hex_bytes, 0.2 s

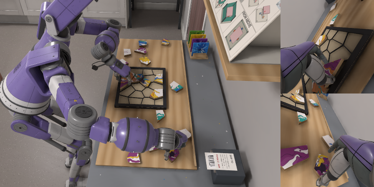R 143 943 643, 0 100 0, 63 0 77, 58, tips 15 -3 125, 15 96 126, 6 44 74, -10 40 66. L -80 934 1067, 11 97 23, -92 1 39, 24, tips 16 -19 124, 15 -72 125, 6 -45 63, -10 -43 56. Base. Camera 986, 0 69 72, 100 0 0

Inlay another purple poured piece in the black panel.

8038058408008008007AC7FF86B8018007A480080080080080080080080980081A8087FF81AE85800800800800800800800800800800800800800800800
